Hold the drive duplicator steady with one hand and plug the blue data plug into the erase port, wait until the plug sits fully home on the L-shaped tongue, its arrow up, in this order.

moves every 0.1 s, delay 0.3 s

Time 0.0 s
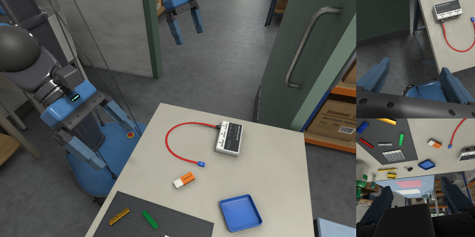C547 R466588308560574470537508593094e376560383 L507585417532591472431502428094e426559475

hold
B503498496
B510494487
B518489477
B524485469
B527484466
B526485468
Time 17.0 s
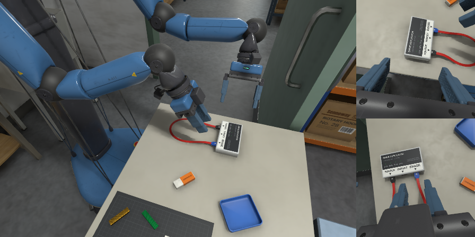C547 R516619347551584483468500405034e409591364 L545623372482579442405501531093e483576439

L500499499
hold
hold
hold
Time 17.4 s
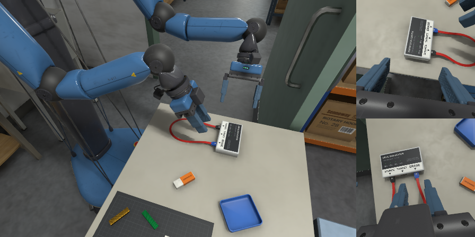C547 R515619347551584483468500405034e409591364 L545622372482579442405501531093e483576439

hold
hold
hold
hold
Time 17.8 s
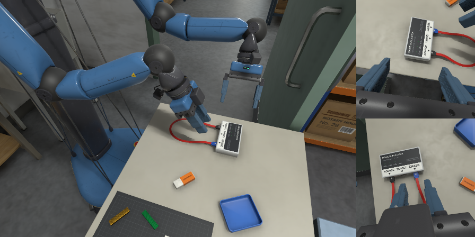C547 R515619347551584483468500405034e409591364 L545622372482579442405501531093e483576439

hold
hold
hold
hold
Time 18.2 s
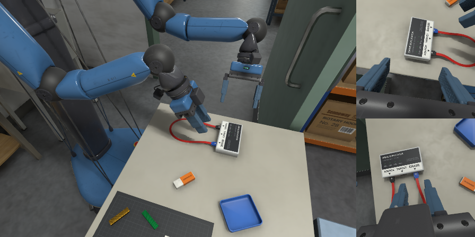C547 R515619347551584483468500405034e409591364 L545622372482579442405501531093e483576439

hold
hold
hold
hold
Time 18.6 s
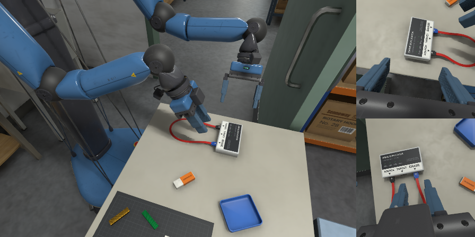C547 R515619347551584483468500405034e409591364 L545622372482579442405501531093e483576439

hold
hold
hold
hold
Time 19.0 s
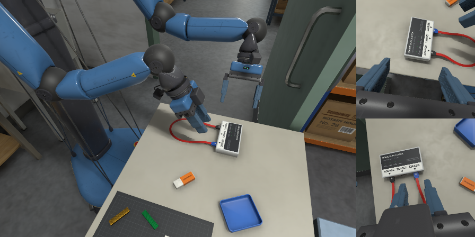C547 R515619347551584483468500405034e409591364 L545622372482579442405501531093e483576439

done
